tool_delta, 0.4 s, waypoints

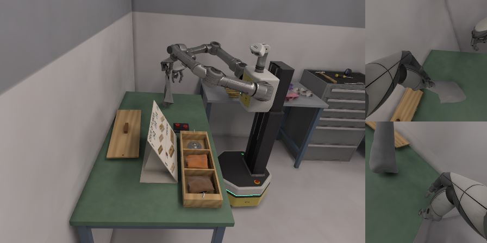R -1 713 1897, 0 100 0, -98 0 -19, 22, tips 14 25 134, 16 78 136, 7 47 80, -11 43 71. L -76 571 1652, -1 100 0, 84 1 -55, 0, tips 17 -43 136, 19 -55 136, 7 -49 67, -11 -47 60. Base. Camera 866, 4 51 86, 100 -7 0

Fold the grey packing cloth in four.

R500500500500500500501t500500500i499500500m500500500r500500500 L529518531499501510500t504466485i505530484m500501501r500500500 B500500500
